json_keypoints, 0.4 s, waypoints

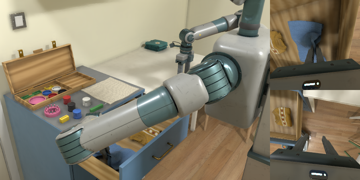R 465 -368 881, 0 1 -100, -1 -100 -1, 66. L 537 212 658, 4 -29 -96, -2 96 -29, 10. Base. Camera -197 928 1548, 55 -70 -46, -78 -62 1
{"right": {"points": [464.7, -368.6, 1001.2, 464.7, -324.8, 881.5, 464.3, -410.8, 880.9]}, "left": {"points": [531.9, 247.0, 773.1, 536.8, 226.1, 654.1, 537.5, 197.8, 662.8]}, "base": [0.0, 0.0, 0.000]}

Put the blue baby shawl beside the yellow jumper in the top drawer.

{"right": {"points": [464.8, -368.5, 1001.1, 464.8, -324.8, 881.4, 464.4, -410.7, 880.9]}, "left": {"points": [533.9, 247.1, 773.1, 539.6, 223.2, 655.1, 540.1, 202.8, 661.2]}}
